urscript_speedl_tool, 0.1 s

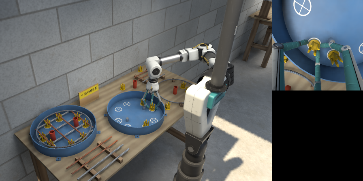R 136 1052 1317, 0 100 -1, -75 0 67, 33, tips 0 -38 200, 14 8 199, -13 8 199. Base. Camera 1073, 2 57 82, 100 -4 0

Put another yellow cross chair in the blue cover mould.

speedl(in_tool([0.004, -0.005, -0.117, 0.00, 0.00, 0.00]), a=5)
rq_move(207)
set_thumb([0.000, 0.000, 0.000])
set_index([0.000, 0.000, 0.000])
set_middle([0.000, 0.000, 0.000])
set_base([0.000, 0.000, 0.00])
